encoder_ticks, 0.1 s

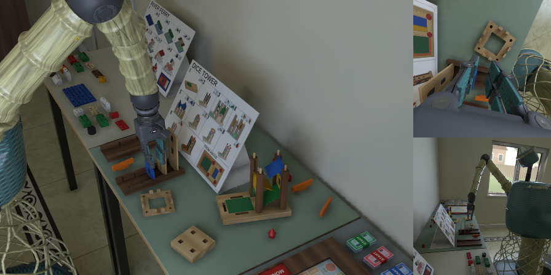R joints 142 20 22 131 -68 -32 -23, 554 -154 147, 5 -1 -100, -100 -6 -5, 24. Torso joints 609. Base. Camera 216 -1400 1140, 31 75 -58, 92 -39 -2
3661,2274,2300,3543,1270,1683,1781,24,609,0,0,2048

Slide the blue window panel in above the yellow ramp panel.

3618,2197,2326,3540,1235,1736,1853,24,609,0,0,2048
